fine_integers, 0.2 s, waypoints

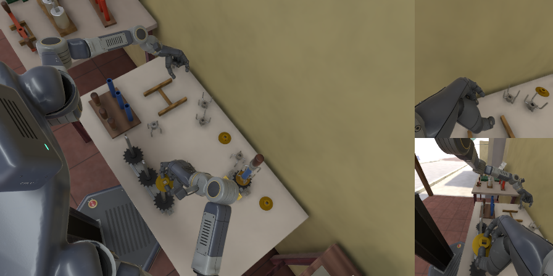R 291 -15 1022, -54 -2 -84, -4 100 0, 11, tips 18 28 107, 18 64 108, 6 44 63, -10 42 57, -22 41 51. L 498 462 873, 15 -56 -82, -97 -26 0, 32, tips 15 -14 125, 15 -80 125, 6 -44 75, -10 -40 66, -22 -39 59. Base. Camera 255 -244 1946, 22 33 -92, 94 -33 10
29148,-1476,102247,540,-25650,183,1132,1756,2794,10681,1805,6406,10810,645,4446,6296,-1023,4199,5655,-2166,4130,5135,49810,46216,87276,21312,-16399,6740,3235,1534,-1429,12460,1525,-7952,12526,606,-4376,7466,-990,-4048,6589,-2159,-3892,5903,0,0,0

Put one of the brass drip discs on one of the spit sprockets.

27953,-2313,101428,726,-25632,248,0,1826,3542,10322,1964,5401,10338,646,4448,6288,-1043,4220,5637,-2095,4045,5203,49791,46223,87276,21319,-16403,6736,3272,1541,-1479,12459,1527,-7973,12528,607,-4376,7456,-993,-4052,6606,-2135,-3897,5866,3,-1,1
